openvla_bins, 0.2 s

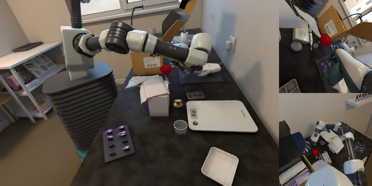R 245 -93 764, 36 67 65, -44 -49 75, 3, tips 18 34 106, 18 58 109, 6 45 63, -10 42 56, -22 42 51. Base. Camera 1195, -16 -82 -55

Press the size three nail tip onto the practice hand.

127 109 142 131 152 158 0 128 128 128 128 128 128 128 128 128 128 128 128 128 128 128 128 128 128
